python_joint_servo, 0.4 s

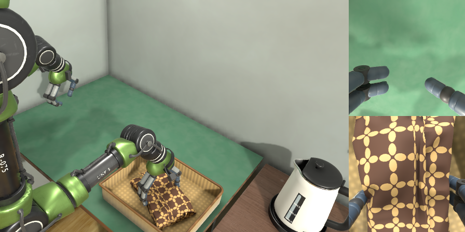R joints 2 -10 108 -19 -62 -163, 457 -285 28, -4 -14 -99, -95 31 0, 108, tips 0 -63 145, 12 62 146, -12 60 146. L joints -7 -7 124 -13 -78 -162, 463 197 134, 0 0 -100, 98 22 0, 46, tips 0 32 129, 12 -31 131, -12 -31 131. Torso joints 693. Base. Camera -72 -659 806, 67 45 -59, 62 -78 10
right.servo_j([0.035, -0.168, 1.879, -0.331, -1.074, -2.850])
right.gripper.move(0.108)
right.move_thumb(0.000, -0.063, 0.145)
right.move_index(0.012, 0.062, 0.146)
right.move_middle(-0.012, 0.060, 0.146)
left.servo_j([-0.124, -0.122, 2.159, -0.222, -1.370, -2.828])
left.gripper.move(0.046)
left.move_thumb(0.000, 0.032, 0.129)
left.move_index(0.012, -0.031, 0.131)
left.move_middle(-0.012, -0.031, 0.131)
torso.move(0.693)
base.move(0.000, 0.000, 0.000)

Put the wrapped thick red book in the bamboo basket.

right.servo_j([0.037, -0.169, 1.880, -0.328, -1.073, -2.851])
right.gripper.move(0.126)
right.move_thumb(0.000, -0.079, 0.143)
right.move_index(0.012, 0.079, 0.144)
right.move_middle(-0.012, 0.077, 0.144)
left.move_index(0.012, -0.030, 0.131)
